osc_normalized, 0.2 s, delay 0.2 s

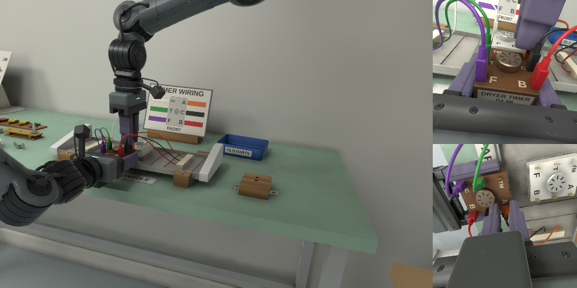R 427 -25 79, 2 0 -100, 98 -22 2, 16. L 421 -5 30, 97 -22 -7, -22 -97 0, 62. Base. Camera -301 -258 309, 95 1 -30, 3 -100 7

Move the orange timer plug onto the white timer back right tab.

[-0.001, 0.000, -0.006, 0.000, 0.000, 0.000, 0.67, 0.000, 0.000, 0.000, 0.000, 0.000, 0.000, -0.11, 0.000, 0.000, 0.000]
